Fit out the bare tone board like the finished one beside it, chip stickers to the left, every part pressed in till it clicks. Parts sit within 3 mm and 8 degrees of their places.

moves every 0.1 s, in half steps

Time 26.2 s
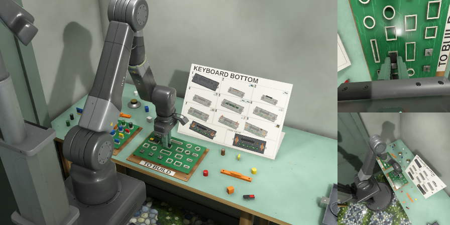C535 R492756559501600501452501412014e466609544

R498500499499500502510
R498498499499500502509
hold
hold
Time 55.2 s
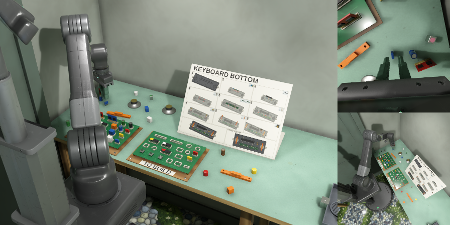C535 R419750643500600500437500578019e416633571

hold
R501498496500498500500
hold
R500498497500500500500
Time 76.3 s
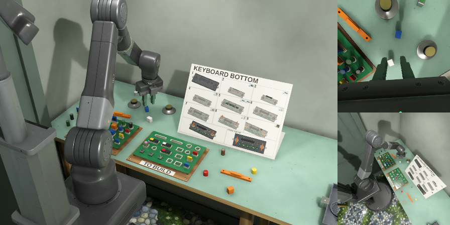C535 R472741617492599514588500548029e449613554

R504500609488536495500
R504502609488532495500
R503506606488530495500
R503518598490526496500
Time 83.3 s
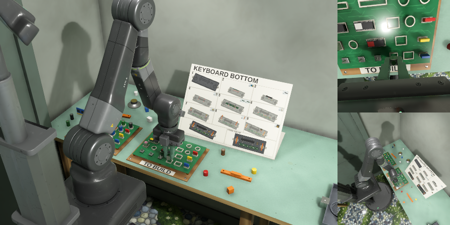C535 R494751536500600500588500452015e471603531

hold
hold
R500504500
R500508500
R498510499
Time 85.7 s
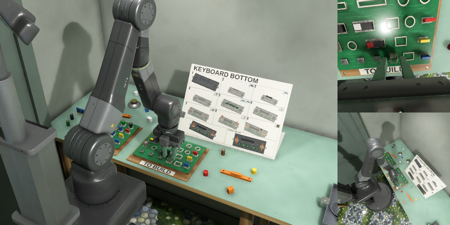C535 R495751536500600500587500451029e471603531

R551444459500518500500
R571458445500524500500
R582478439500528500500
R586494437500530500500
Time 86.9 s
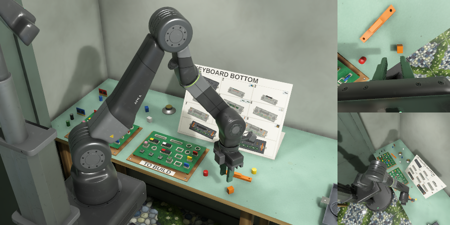C535 R546746499499600500544500410029e499607501

R516528488498508499500
R503516497
R498504499501500498500
hold
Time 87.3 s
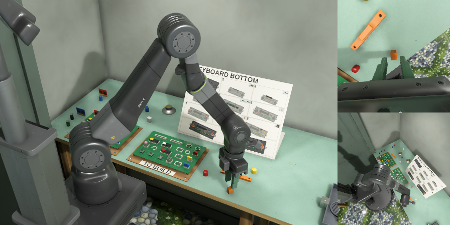C535 R548750497500600500541500409029e503610501

R497498500
hold
hold
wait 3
R499512502500502500500
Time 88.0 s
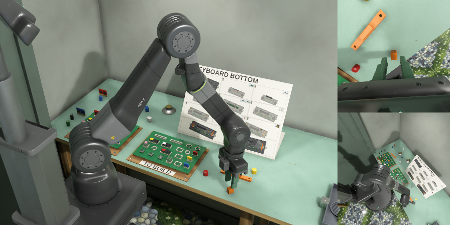C535 R548750497500600500541500409029e503610501

R499524502
R500530500
R498530499
R497522500
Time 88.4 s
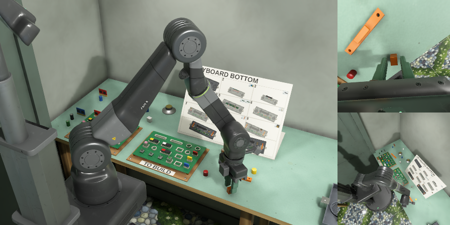C535 R548757497500600500540500409029e507614502

R497512500
hold
hold
R498498499500500500471
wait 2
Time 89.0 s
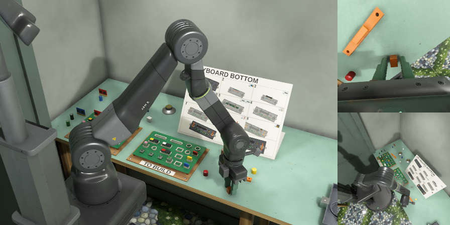C535 R548758497500600500540500409029e508616502

hold
hold
hold
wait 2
R497480500500502500500
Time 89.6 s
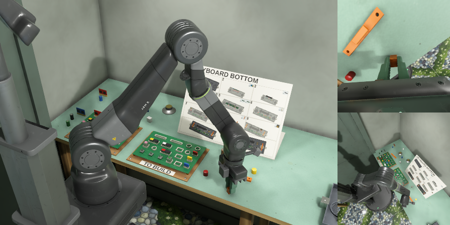C535 R548758497500600500540500409015e508616502

R495460503500504500500
R483434517500512500500
R470420535500522500500
R453432557500530500500
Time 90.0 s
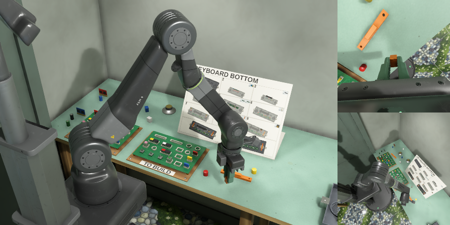C535 R545745501500600500532500405015e498606502

R440458575500536500500
R431480586500538500500
R430492587500540500500
R430498587502542501500
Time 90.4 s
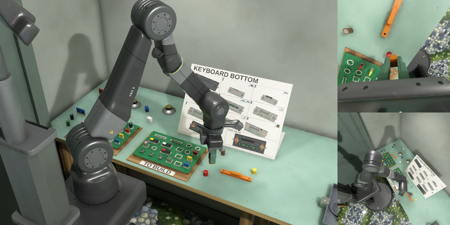C535 R531739519500600499504499400015e485601511

R430498590502542501500
R428500589502542501500
R428504589501540498500
R431512586501538498500
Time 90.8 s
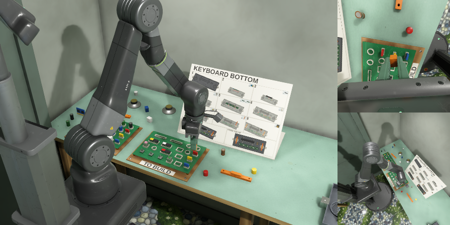C535 R516739538500600499473500404015e475599521

R436522580502534501500
R450538560502526501500
R467548541502518501500
R483542520502512501500
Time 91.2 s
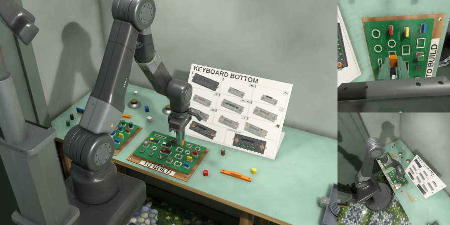C535 R505747552500600500454500411015e471604533

R495526506
R498512499
hold
hold
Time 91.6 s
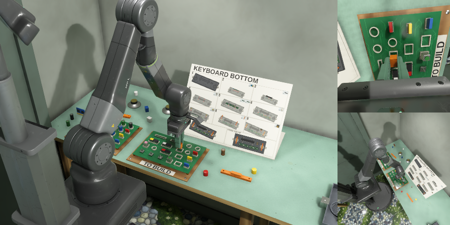C535 R504751553500600500452500412015e473607536

hold
hold
hold
R500498497
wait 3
R500504497
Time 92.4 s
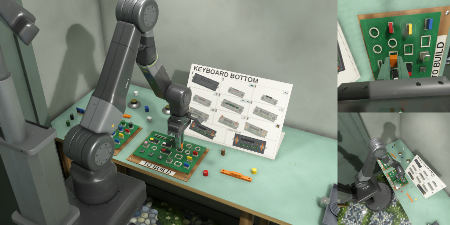C535 R505751552500600500452500412015e473606536

R500510497
R498512499
R498512499
R498514499
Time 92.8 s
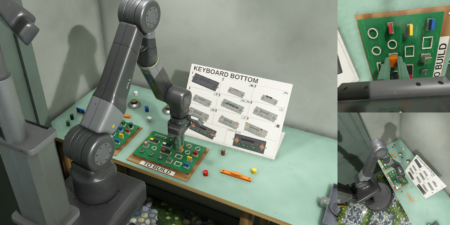C535 R505754552500600500452500412015e474608537

R498518499
R498520499
R497526497
R497528497
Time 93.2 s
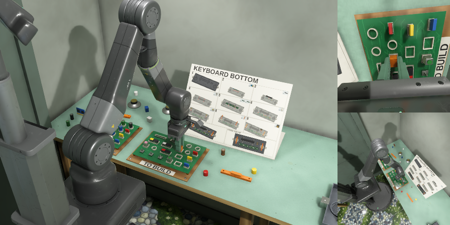C535 R505754552500600501452501412015e475609539

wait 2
R498514499
R498500499500500500510
R498498499
hold
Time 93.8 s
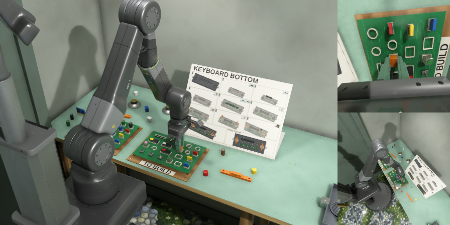C535 R505754552500600500452500412023e475609538

hold
hold
hold
R498478499500502500504
R496460505500504500500
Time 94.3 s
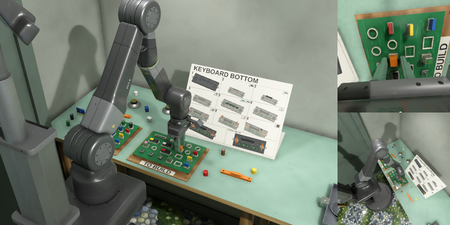C535 R505753552500600500451500413029e474608537

R482448532500510500500
R466446566500518500500
R457460590500526500500
R450480600500530500500
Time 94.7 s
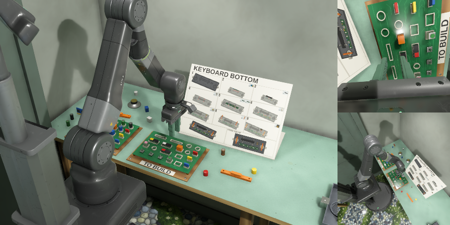C535 R499742565500600500441500419029e464603536

R449494604500532500500
R449500604500532500500
R451500603502534501500
R451500603502534501500
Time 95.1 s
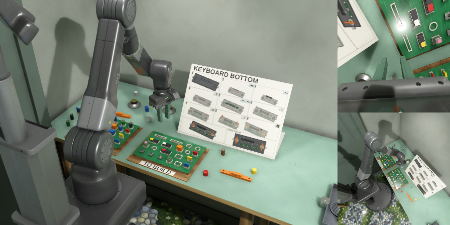C535 R488742588500600500423500436029e456607545

R449498604502534501500
R449500604500534500500
R451502603500534500500
R452506601502530501500
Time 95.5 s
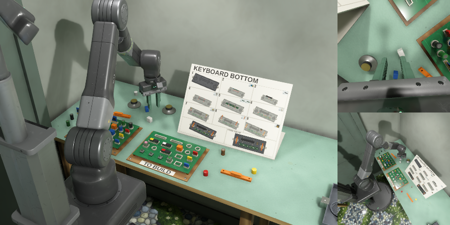C535 R477742611500600499409500458029e449614556

R456516594503526500500
R460528579503522500500
R475532550502514501500
R489530522502508501500
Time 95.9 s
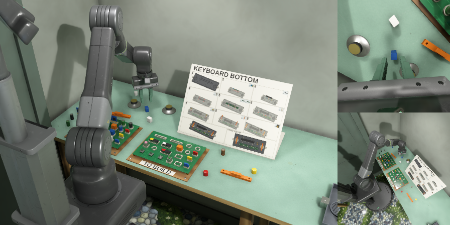C535 R468747628500600500404500474029e444624565

R497516503
hold
R501498498
hold
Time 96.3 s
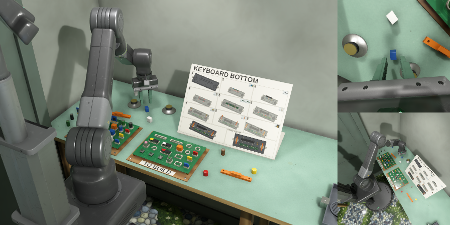C535 R468750629500600500403500475029e444626567

R501500498
R501510496
R501524496
R501530496
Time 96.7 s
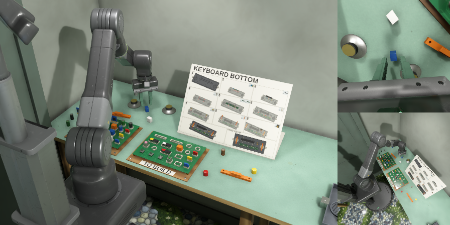C535 R468752629500600500403500475029e444628568

R501530498500502500500
R501520498
R500512497
hold
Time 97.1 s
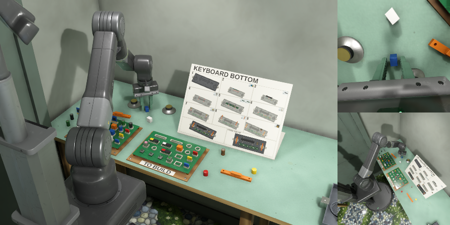C535 R468757629500600500403500476029e445631570

hold
R500498500500500500471
hold
hold
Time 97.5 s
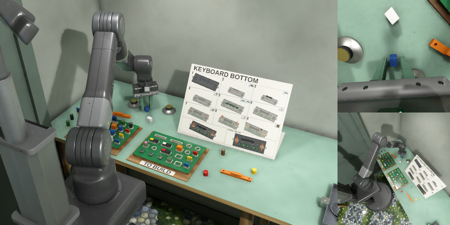C535 R468758629500600500403500476025e445631570

hold
hold
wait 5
R501498496
hold
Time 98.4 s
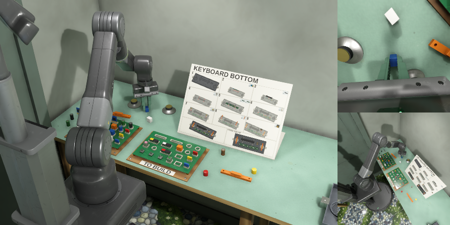C535 R468758629500600500403500476015e445631570

hold
R501498498
hold
R501494498
R500478497500498500500
R501456493500496500500
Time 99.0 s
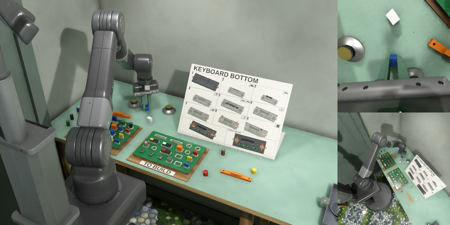C535 R468755629500600500403500475015e445630569

R509430471500490500500
R522416447500484500500
R534434415500478500500
R542462393500474500500
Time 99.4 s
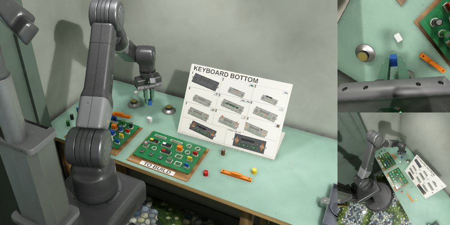C535 R474740615500600500408500462015e446616558

R546482386500470500500
R547494385498470499500
R547500382498470499500
R547500382500468500500
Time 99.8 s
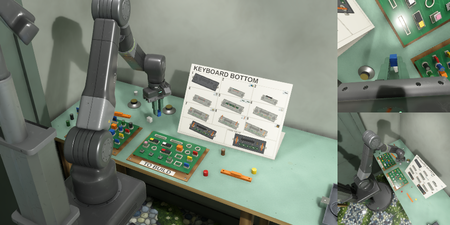C535 R484739590500600501419500442015e452607546

R547498382500466500500
R546498383498468499500
R546500383498470499500
R546502383498470499500
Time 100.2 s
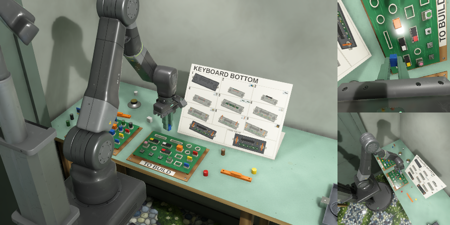C535 R495739564500600501435500424015e459601534

R543508386498472499500
R540520392498474499500
R532536417500480500500
R522546445500486500500
